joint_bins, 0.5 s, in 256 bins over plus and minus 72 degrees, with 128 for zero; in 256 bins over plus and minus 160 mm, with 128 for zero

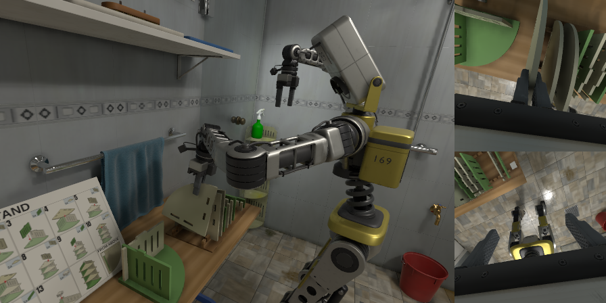R joints 147 24 -109 95 -39 94 -117, 349 -77 520, 0 0 -100, 0 -100 0, 110. L joints 66 72 -68 110 74 -90 49, 423 363 223, 12 10 -99, 22 -97 -7, 7. Torso joints 448. Base. Camera -108 928 602, 57 -77 -28, -79 -61 8

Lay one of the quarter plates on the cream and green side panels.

128 128 128 128 128 128 128 255 111 158 115 169 34 135 141 0 128 128 128 128
